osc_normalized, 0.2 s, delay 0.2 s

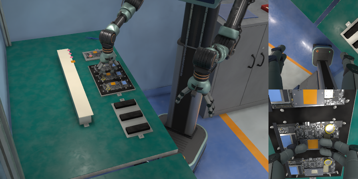R 289 -365 17, 0 0 -100, 77 -64 0, 26, tips 0 -22 129, 12 21 130, -12 21 130. L 514 215 202, 0 0 -100, 0 -100 0, 126, tips 0 75 145, 12 -74 147, -12 -74 147. Base. Camera 1459 432 1004, -70 -37 -61, -49 87 4

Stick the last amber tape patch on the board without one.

[0.043, -0.041, 0.002, -0.051, -0.070, 0.000, 0.59, 0.000, 0.000, 0.000, 0.000, 0.000, 0.000, 0.000, 0.000, 0.000, 0.000, 0.000, 0.000, 0.000, 0.000, 0.000, -1.00, 0.000, 0.000, 0.000, 0.000, 0.000, 0.000, 0.000, 0.000, 0.000, 0.000, 0.000, 0.000]
